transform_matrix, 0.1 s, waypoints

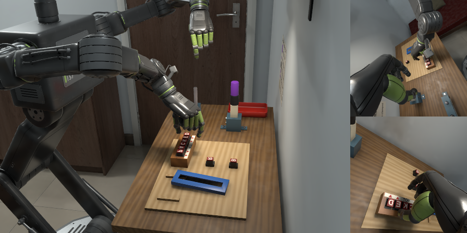R 455 37 80, 2 0 -100, 99 -10 2, 36, tips 16 12 124, 15 82 125, 6 43 71, -10 40 61, -22 39 56. L 426 217 283, 0 1 -100, -34 94 1, 20, tips 15 -22 124, 15 -71 125, 7 -43 74, -10 -40 66, -21 -39 60. Base. Camera 807 -883 625, -35 82 -44, 93 37 -5
right matrix: 0.104 0.994 0.015 0.455 0.995 -0.104 0.001 0.037 0.003 0.015 -1.000 0.080; gripper: 0.036; thumb: 0.016 0.012 0.124; index: 0.015 0.082 0.125; middle: 0.006 0.043 0.071; ring: -0.010 0.040 0.061; little: -0.022 0.039 0.056
left matrix: -0.939 -0.343 -0.004 0.426 -0.343 0.939 0.009 0.217 0.001 0.009 -1.000 0.283; gripper: 0.020; thumb: 0.015 -0.022 0.124; index: 0.015 -0.071 0.125; middle: 0.007 -0.043 0.074; ring: -0.010 -0.040 0.066; little: -0.021 -0.039 0.060
base: 0.000 0.000 0.000

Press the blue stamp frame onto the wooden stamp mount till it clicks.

right matrix: 0.571 0.821 0.002 0.487 0.821 -0.570 -0.016 -0.018 -0.012 0.011 -1.000 0.081; gripper: 0.037; thumb: 0.015 0.011 0.124; index: 0.015 0.083 0.125; middle: 0.006 0.044 0.074; ring: -0.010 0.040 0.063; little: -0.021 0.039 0.059
left gripper: 0.019; thumb: 0.015 -0.021 0.124; little: -0.022 -0.039 0.059
base: -0.001 0.000 0.000
